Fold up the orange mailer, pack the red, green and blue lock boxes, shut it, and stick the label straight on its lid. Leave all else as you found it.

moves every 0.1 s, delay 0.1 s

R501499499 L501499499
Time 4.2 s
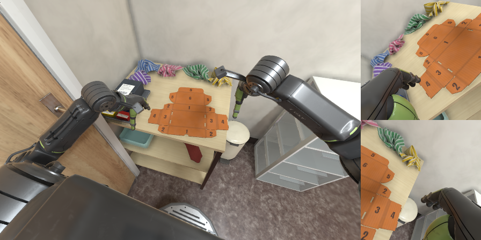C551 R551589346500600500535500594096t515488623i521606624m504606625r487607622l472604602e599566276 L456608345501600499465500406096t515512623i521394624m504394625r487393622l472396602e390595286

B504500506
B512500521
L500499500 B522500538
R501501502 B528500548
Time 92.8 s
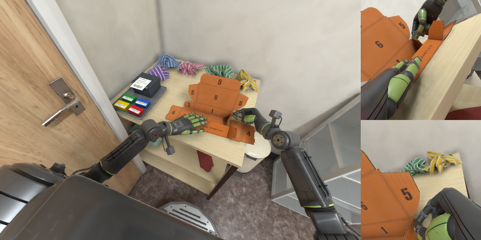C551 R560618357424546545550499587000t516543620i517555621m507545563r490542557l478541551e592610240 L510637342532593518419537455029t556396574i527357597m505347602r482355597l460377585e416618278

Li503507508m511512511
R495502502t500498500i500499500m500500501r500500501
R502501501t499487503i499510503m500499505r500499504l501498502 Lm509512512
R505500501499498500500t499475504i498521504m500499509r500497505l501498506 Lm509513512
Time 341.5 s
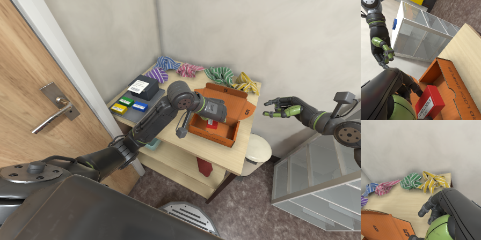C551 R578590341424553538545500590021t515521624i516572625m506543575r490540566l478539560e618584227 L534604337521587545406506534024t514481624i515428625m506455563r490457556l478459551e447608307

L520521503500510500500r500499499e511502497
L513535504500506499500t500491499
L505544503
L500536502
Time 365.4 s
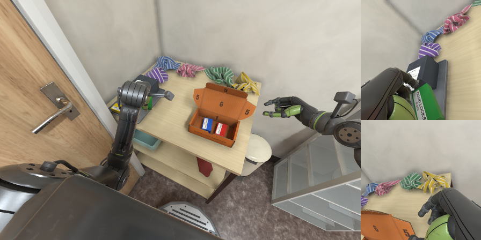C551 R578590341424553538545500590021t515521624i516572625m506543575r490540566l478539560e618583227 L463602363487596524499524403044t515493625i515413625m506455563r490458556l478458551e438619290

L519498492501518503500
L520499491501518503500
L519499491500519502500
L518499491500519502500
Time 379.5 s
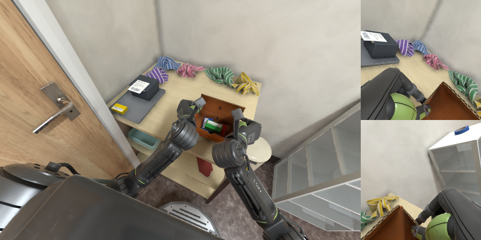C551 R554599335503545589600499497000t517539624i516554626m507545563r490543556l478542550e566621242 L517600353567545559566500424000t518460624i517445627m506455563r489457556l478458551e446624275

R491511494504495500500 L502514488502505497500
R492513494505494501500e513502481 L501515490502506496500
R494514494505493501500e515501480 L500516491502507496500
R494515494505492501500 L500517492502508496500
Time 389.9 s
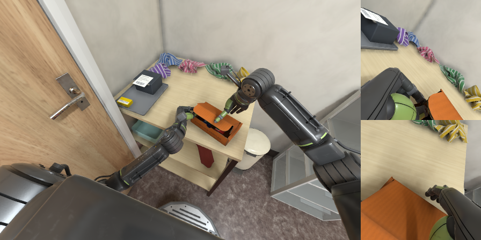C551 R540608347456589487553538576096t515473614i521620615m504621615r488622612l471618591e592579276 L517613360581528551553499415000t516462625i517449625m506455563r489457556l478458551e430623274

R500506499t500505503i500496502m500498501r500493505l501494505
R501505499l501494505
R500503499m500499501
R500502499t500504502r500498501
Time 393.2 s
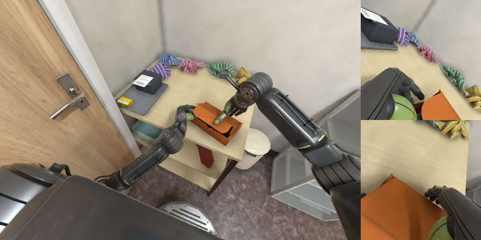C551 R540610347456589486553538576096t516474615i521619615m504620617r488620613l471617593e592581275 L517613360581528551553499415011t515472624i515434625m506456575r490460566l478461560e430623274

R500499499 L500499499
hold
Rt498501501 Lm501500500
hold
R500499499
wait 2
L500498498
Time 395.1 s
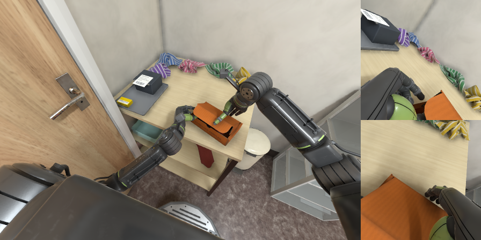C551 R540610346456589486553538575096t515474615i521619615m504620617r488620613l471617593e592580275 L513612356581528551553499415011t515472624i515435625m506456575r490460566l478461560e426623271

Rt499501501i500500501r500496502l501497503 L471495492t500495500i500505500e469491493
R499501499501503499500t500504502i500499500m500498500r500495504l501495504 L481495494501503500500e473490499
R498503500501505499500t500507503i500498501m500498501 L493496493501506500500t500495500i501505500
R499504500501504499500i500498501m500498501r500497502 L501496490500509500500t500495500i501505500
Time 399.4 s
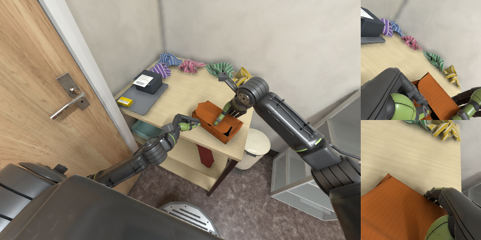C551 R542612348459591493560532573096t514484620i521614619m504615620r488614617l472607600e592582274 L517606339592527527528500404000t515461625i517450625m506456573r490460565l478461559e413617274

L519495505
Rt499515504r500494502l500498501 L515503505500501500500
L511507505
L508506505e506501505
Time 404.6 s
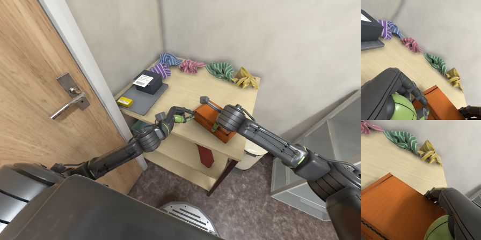C551 R542618349490597521564490577096t516487621i521614619m504612622r488609619l472606601e592586272 L511609349593528524525500403000t514464623i518446625m506456565r490459558l478459553e405611280

Lt502484494i503516492m500500501r500499501l500500501
Lt503482493i503517491m500500499r500499499l500500499
Lt502489496i499510495m500500497r500499497l500499498
Lt501499500i497501500m500500497
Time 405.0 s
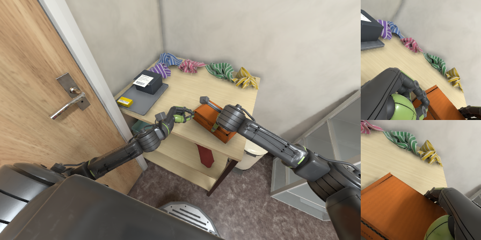C551 R542618349490597521564490577096t516487621i521614619m504612622r488609619l472606601e592586272 L511609349593528524525500403000t512459621i518451623m506456565r490458558l478459552e405611280

Lt502505501i499495502m500500497r500499498l500499498
Li498495502m500499500r499500500l501500500
Lt501504501i499497501m500500503r500501502l501501502
R500501499t496506501i501493503m501498500r500498501l501497502 L500498500t501503501i500497501m500501503r500501502l500501501
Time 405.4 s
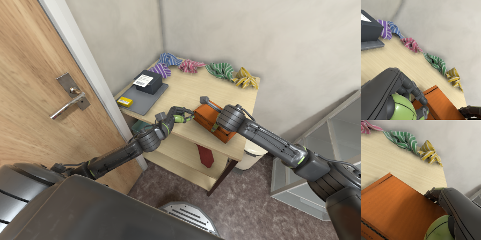C551 R542618349490597521564490577096t516487621i521614619m504612622r488609619l472606601e592586272 L511609349593528524525500403000t514463622i518446625m506455564r490458557l478459552e405611280

R500496499t501500500i500500501m500500501r500500501l500500499 L499497501t500506501i499493501m500502504r500501504l500500503
R497490501t500498499i500502499m500502499r500502499l500502499 L497495503t500510502i498487501m500500506l500501504
R494485504t498496498i500503497m500504497r500503497l500504497e496491509 L496494504t500511501i498486500m500500504r500503504l501503505
R491480506t503492496i500505495m500506495r500504497l500509493 L495493504t500507501i498491500r500501506l501502505
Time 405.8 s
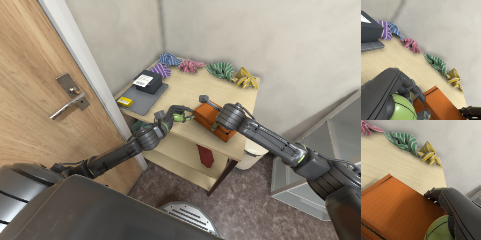C551 R541615349490597522563489577096t516484620i521616618m504614621r488612618l472609599e591584274 L509607350593528524525500403012t514472624i516434626m506456570r490460561l478460556e404610281

R491475508t501491496i500503497r500508495l501505496 L495493504m500500502l501501503
R498478512t498493497i500501500 L495493504
R510486516t497497498l499504497 L495493504m500500502
R516496515 L495493505m500500502
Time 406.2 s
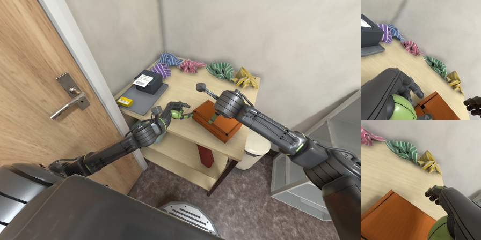C551 R541607355490597522563489577096t516475616i521620616m504619617r488619614l472614595e589579278 L507605353593528524525500403017t514476624i515430626m506457572r490460566l479461559e402607283

R514504510 L496493504t501499500m500500502
R508508505 L496493504m500500502
R503509501t500499500 L495493504
R501508499 L496494504
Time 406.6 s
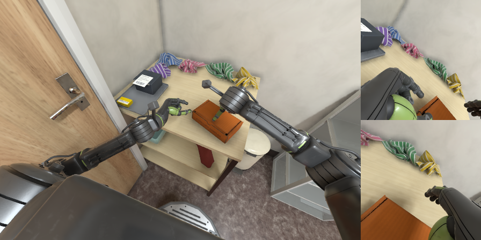C551 R544610358490597522563489577096t515475615i521619616m504619617r488620613l472615594e589580277 L505602355593528524525500403016t515475624i515430626m506457574r490460566l479461559e400605285

R500508499 L497495503
R500509499 L498496501
R500509498e500502499
R501507498e501501499
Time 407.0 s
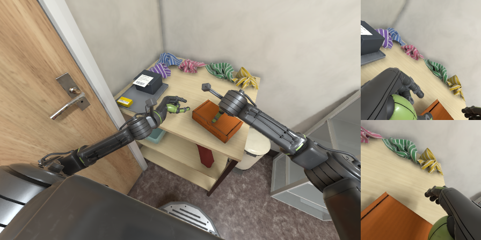C551 R544613358490597522563489577096t515474615i521619616m504619617r488620613l472615594e590581276 L504601356593528524525500403016t515475624i515430626m506457574r490460566l479461559e399604286

R501504499t499501500 L501499499
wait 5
L500498499
hold
Rt498501500 L501498499
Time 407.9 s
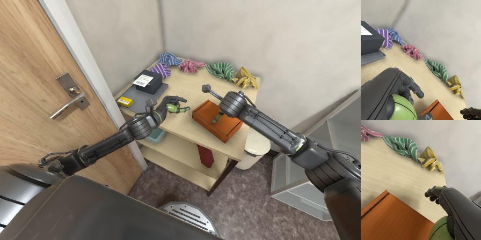C551 R544614359490597521563490577096t516474615i521619616m504619617r488620613l472615594e590581277 L504601356593528524525500403016t515475624i515430626m506457574r490460566l479461559e399603286

hold
hold
Le503504496
Le510513487
Le516520481
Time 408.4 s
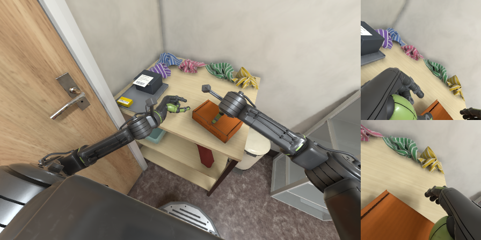C551 R544614359490597521563490577096t515474615i521619616m504619617r488620613l472615594e590581276 L504601356593528524525500403016t515475624i515430626m506457574r490460566l479461559e401606284

Le519522480
Le522522479
Le524520479
Le525519480
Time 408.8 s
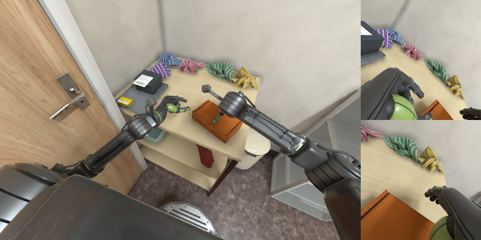C551 R544614359490597521563490577096t515474615i521619616m504619617r488620613l472615594e590581276 L504601356593528524525500403016t515475624i515430626m506457574r490460566l479461559e411615275

Le524516482
L501499498
hold
L500499499
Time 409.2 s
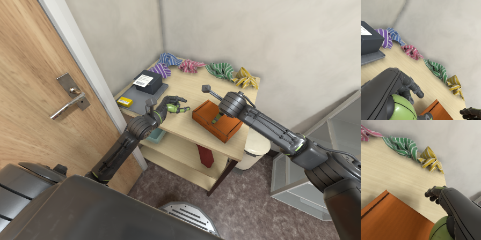C551 R544614359490597522563490577096t515475615i521619616m504619617r488620613l472615594e590582277 L504601356593528524525500403016t515475624i515430626m506457574r490460566l479461559e417619270

Rt498500501
hold
L498499500501499501500
L493498503504498505500
Rt497501500 L488496506506497509500
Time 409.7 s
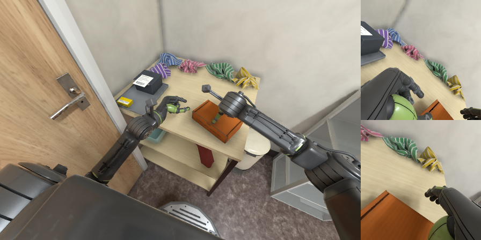C551 R544614359490597521563490577096t515474615i521619616m504619617r488620613l472615594e590581276 L503601357592529526526501404016t515475624i515430626m506457574r490460566l479461559e416619270

Rt497502500 L483495508508495512500
L481496509509494514500
L480497509509494515500
L480496510509494515500
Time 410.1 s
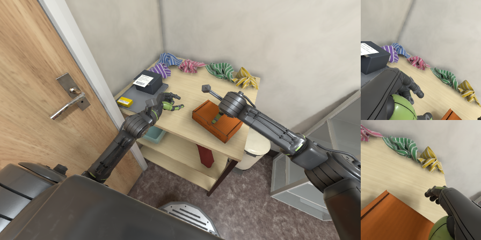C551 R544614359490597521563490577096t515475615i521619616m504619617r488620613l472615594e590581277 L495601361583542536532518407016t515475624i515430626m506457574r490460566l479461559e414618271

L481496510509494515500
L481496510509495514500
L481496510509495514500
Rt498501501 L481497510509494515500
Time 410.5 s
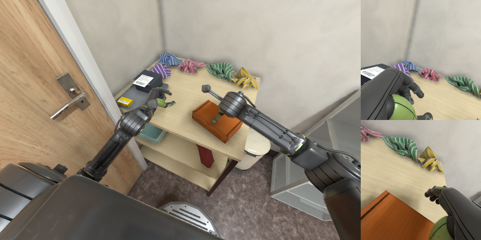C551 R544614359490597521563490577096t515475615i521619616m504619617r488620613l472615594e590581277 L485600367569553550533538414016t515475624i515430626m506457574r490460566l479461559e411616272

L481498510509494515500e494497502
L482498510509494514500e494497501
L481497510509494514500
L481497509509494514500
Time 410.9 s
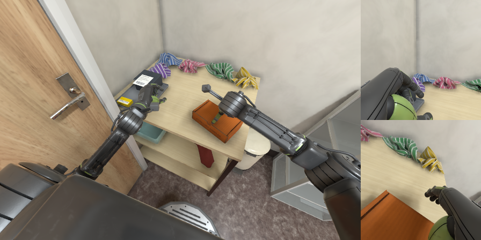C551 R544614359490597521563490577096t515474615i521619616m504619617r488620613l472615594e590581277 L476599372552558563530557423016t515475624i515430626m506457574r490460566l479461559e409615273

L482498509509494515500
L481498510509494515500
L481497510509494514500
Rt498501500 L481498510509494515500
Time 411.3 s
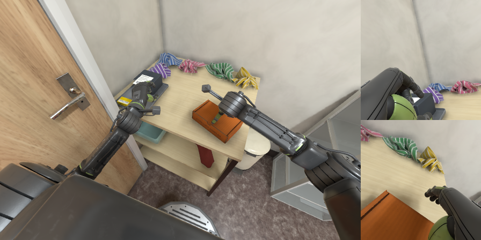C551 R544614359490597521563490577096t515474615i521619616m504619617r488620613l472615594e590581277 L467599378532558575522572434016t515475624i515430626m506457574r490460566l479461559e408615272

L482498510509495515500e499500499
L481498510509494514500e499500499
L481498510509494514500e503502498
L481498510509494514500e506504497
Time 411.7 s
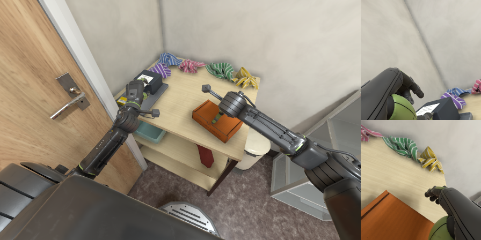C551 R544614359490597521563490577096t515474615i521619616m504619617r488620613l472615594e590581277 L458598383513552584510584446016t515475624i515430626m506457574r490460566l479461559e408615271

L481499510509494514500
L481499511509494515500
Rt499501500 L481498511509494515500
L483498509508495513500
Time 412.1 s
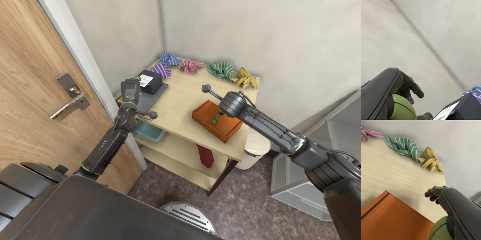C551 R544614359490597521563490577096t515474615i521619616m504619617r488620613l472615594e590581277 L448598389495541591494591459016t515475624i515430626m506457574r490460566l479461559e413618270

L486499507506496510500e508504499
Rt499501501 L491500504504497506500
L497499501502499503500
hold
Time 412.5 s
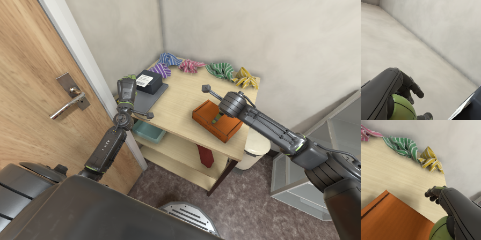C551 R544614359490597521563490577096t515474615i521619616m504619617r488620613l472615594e590581276 L443598392485532593485593465016t515475624i515430626m506457574r490460566l479461559e415619270

hold
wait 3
L500498498
hold
hold
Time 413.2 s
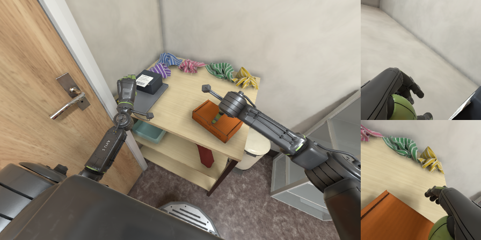C551 R544614359490597521563490577096t515474615i521619616m504619617r488620613l472615594e590581276 L443598392485532594484593466016t515475624i515430626m506457574r490460566l479461559e415619270

hold
R500498499 L503507500
R499494499 L504515502
R500487499 L505521506e507502504
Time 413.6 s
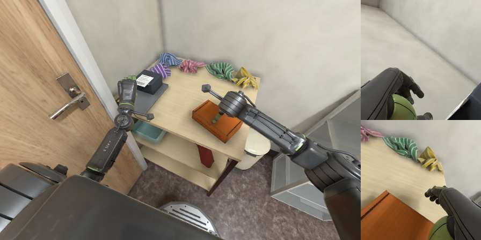C551 R544613359490597521563489577096t514475616i521619616m504619617r488620613l472615594e589581277 L443601392485532594484593466016t515475624i515430626m506457574r490460566l479461559e417620269

R500482499t500500499 L507523511
R501478500 L505517518
R502477500t501502502i500493505m500495504r500495504l500494505 L502509523
R504481499496501502500t501511507i500487508m500489507r499489507l500489508 L499502520
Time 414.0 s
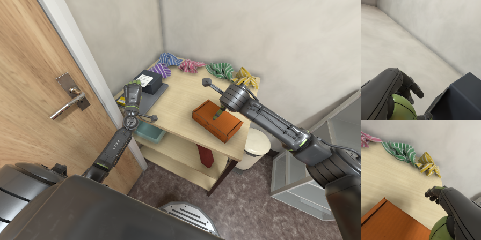C551 R544605359490597522563489577096t514476616i521618617m504618618r488619614l472614595e590578278 L446609400485532594484593466016t515475624i515430626m506457574r490460566l479461559e418619276

R505486498492503505500i500486508m500489507r499489507l500489508 L498499511t500496500i500504500
R507484497488504507500t500509505i500483505m500488505r500488504l500488507 L499499504
R509482496485504508500t500505502i500487502m500488502r500488502 Lt500496500i500504500
R509480497484504508500t500512503i500489501m500489501r500488501l500494503e497478510 Lt500496500i500504500
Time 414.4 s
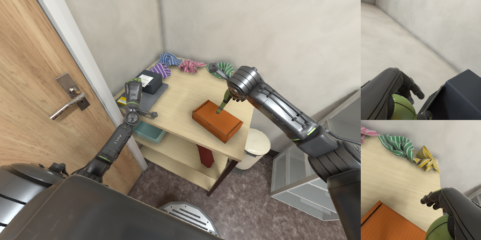C551 R547598357482598506567508574096t515487623i521597626m504602625r487602621l472599605e588573281 L445609404485532594484593466011t515471624i515433626m506457574r490460566l479461559e418618280

R509481497484503508500t500511502i500489500m500488500r500487500e500470510 Li500504500
R507484497487503507500t500507501i500489500m500488500r500488500e500476507 Lt499496500i500504500
R505489497491502505500t500512500i500490500m500488500r500488500l500494503e499483505 Lt500496500i501504500
R503494497495501503500t500511500i500489500m500488500r500488500l501482503 Lt500496500i501504500
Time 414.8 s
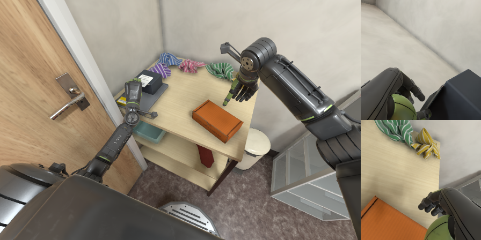C551 R549592356471595487568530567071t515500625i521584626m504587625r487586622l472595607e588562284 L445609403485532594484593466004t515467624i516438626m506457574r490460566l479461559e418618279

R501497498t500510500i500489500m500488500r500488500l501482502 Lt500496500i500504500
Rt500510500i500488500m500488500r500488500l500487500 Lt500496500i500504500
Rt500510500i500487500m500488500r500488500l499489500 Lt500496500i500505500
Rt500510500i500487500m500488500r500488500l500488500 Lt500496500i501505500
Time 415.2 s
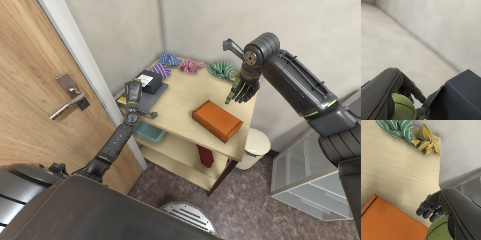C551 R549591355470595486568531566041t515514625i521569626m504572626r487571622l472575609e588562285 L445609403486532594484593466000t515462624i516443626m506457574r490460566l479461559e418618279

Rt500510500i500493500m500488500r500489500l500488500 Lt500496500i501505499
R501499498t500512500i500495500m500494500r500495500l500495500 Lt500499499
R502499497t500512500m500495500r500496500l500496500 Lt500494498i501508497m500500499r500500499l500499499
Rt500502499i500497499m500498499 Lt501489496i502512495m500500497r500500497l500500498
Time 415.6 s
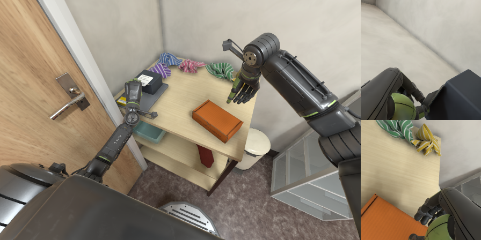C551 R549591355470595486568531566018t515527625i521560626m504561626r487561622l472564609e589562284 L445609403485532594484593466000t515460624i517446626m506457574r490460566l479461559e418618279

Rt500505498i500496498m500497499 Lt501488496i502514495l501500497
Rt500503500i500499500m500499500 Lm500500497r500500497l501500497
Rt500508499i500498500m500499500 Lt501489496i502514495m500500497r500500497
Rt501510498i500496499m500498499 Lm500500497r500500497l500500498
